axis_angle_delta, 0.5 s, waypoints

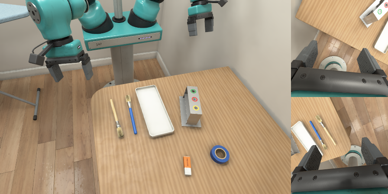R 613 -277 996, 33 6 -94, -34 -92 -18, 94. L 465 277 989, 54 7 -84, 26 -96 9, 94. Camera 1055 -198 1390, -58 23 -78, 31 95 5

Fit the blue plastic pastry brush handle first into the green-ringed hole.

right position: 0.6 6.0 -3.4; rotation: 0.29 0.08 -0.95 35.2
left position: 0.0 0.0 0.0
